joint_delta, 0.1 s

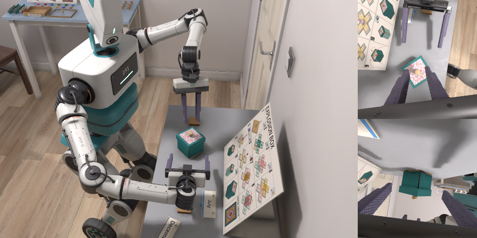R joints 63 43 -73 64 -34 86 -99, 472 -127 69, -30 90 -31, -95 -31 0, 128. L joints 114 20 -96 98 -72 74 -157, 441 -23 182, 12 -25 -96, -82 -57 4, 40. Torso joints 285. Base. Camera 792 -973 1046, -30 70 -65, 92 39 -1

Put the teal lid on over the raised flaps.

done
